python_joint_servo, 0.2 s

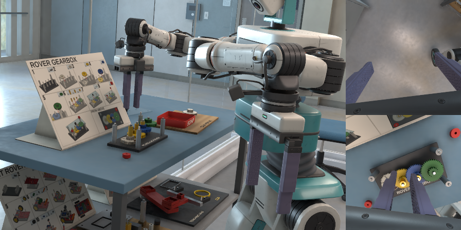R joints 80 60 -69 110 -91 103 -61, 427 -296 979, 0 -1 -100, -94 -33 0, 28. L joints 94 -7 82 109 83 96 77, 314 517 994, 0 0 -100, 0 -100 0, 128. Torso joints 366. Base. Camera 756 1340 1351, -27 -93 -23, -96 26 8
right.servo_j([1.402, 1.051, -1.210, 1.920, -1.583, 1.805, -1.059])
right.gripper.move(0.028)
left.servo_j([1.645, -0.128, 1.434, 1.905, 1.453, 1.683, 1.352])
left.gripper.move(0.128)
torso.move(0.366)
base.move(0.000, 0.000, 0.000)

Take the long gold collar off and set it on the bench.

right.servo_j([1.416, 0.922, -1.245, 1.904, -1.594, 1.790, -1.305])
left.servo_j([1.647, -0.127, 1.432, 1.905, 1.451, 1.685, 1.352])
torso.move(0.365)
